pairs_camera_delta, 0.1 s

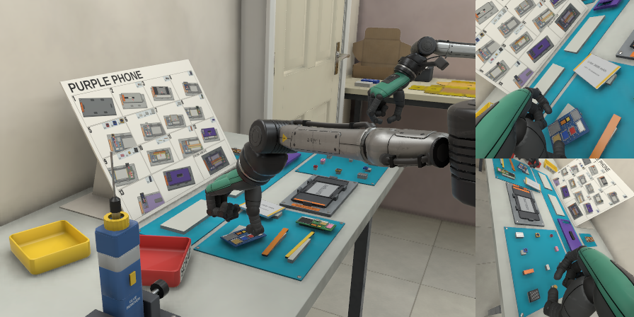R 386 -89 1270, -1 95 31, -96 8 -27, 5, tips 18 32 107, 18 62 108, 6 43 74, -10 40 66, -21 39 60. L 1 125 851, 0 95 31, 63 24 -73, 29, tips 16 -16 107, 16 -78 108, 6 -44 75, -10 -40 66, -21 -39 60. Base. Camera 1263, 1 -95 -31

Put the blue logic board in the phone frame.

R: position x=+0 y=+0 z=+0 grip=-1 thumb thumb_x=+0 thumb_y=+0 thumb_z=-1 index index_x=+0 index_y=-1 index_z=+0 middle middle_x=+0 middle_y=+0 middle_z=+0 ring ring_x=+0 ring_y=+0 ring_z=+1 little little_x=+1 little_y=+0 little_z=-1 | L: position x=-8 y=+12 z=-7 rotation rx=+0.0 ry=+0.9 rz=+0.4 thumb thumb_x=+0 thumb_y=+0 thumb_z=+0 index index_x=+0 index_y=+0 index_z=+0 middle middle_x=+0 middle_y=+0 middle_z=+0 little little_x=+0 little_y=+0 little_z=+0 | base forward=+0 left=+0 turn_left=+0.0
